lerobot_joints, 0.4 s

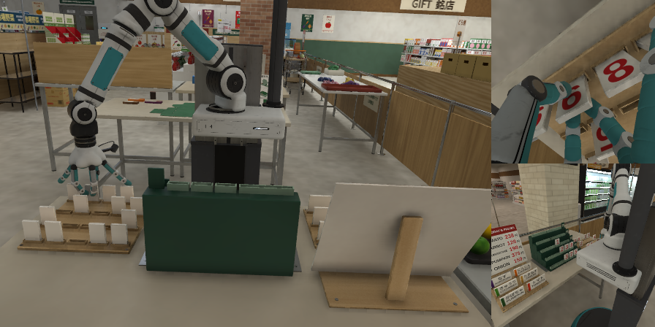R joints 55 39 110 0 31 -56, 342 -406 45, 0 0 -100, 100 1 0, 18, tips 0 -17 147, 109 -35 132, 10 14 147, -10 14 147, -111 -36 131. Torso joints 714. Base. Camera 1388 75 531, -94 1 -34, -1 100 4
{"j1.pos": 55.3, "j2.pos": 38.6, "j3.pos": 110.1, "j4.pos": 0.0, "j5.pos": 31.4, "j6.pos": -55.8, "grip.pos": 11, "thumb_x.pos": 0.0, "thumb_y.pos": -16.7, "thumb_z.pos": 146.7, "index_x.pos": 109.5, "index_y.pos": -35.2, "index_z.pos": 132.4, "middle_x.pos": 9.9, "middle_y.pos": 13.8, "middle_z.pos": 147.0, "ring_x.pos": -10.2, "ring_y.pos": 13.6, "ring_z.pos": 146.8, "little_x.pos": -111.1, "little_y.pos": -36.2, "little_z.pos": 130.8, "t1.pos": 713.6, "forward.pos": 0.0, "left.pos": 0.0, "turn_left.pos": 0.0}

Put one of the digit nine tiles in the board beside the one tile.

{"j1.pos": 55.2, "j2.pos": 38.5, "j3.pos": 110.4, "j4.pos": 0.0, "j5.pos": 31.3, "j6.pos": -55.7, "grip.pos": 8, "thumb_x.pos": 0.0, "thumb_y.pos": -12.7, "thumb_z.pos": 146.7, "index_x.pos": 113.0, "index_y.pos": -36.3, "index_z.pos": 128.7, "middle_x.pos": 7.9, "middle_y.pos": 9.9, "middle_z.pos": 147.0, "ring_x.pos": -7.2, "ring_y.pos": 10.6, "ring_z.pos": 146.8, "little_x.pos": -113.1, "little_y.pos": -36.8, "little_z.pos": 128.8, "t1.pos": 713.6, "forward.pos": 0.0, "left.pos": 0.0, "turn_left.pos": 0.0}
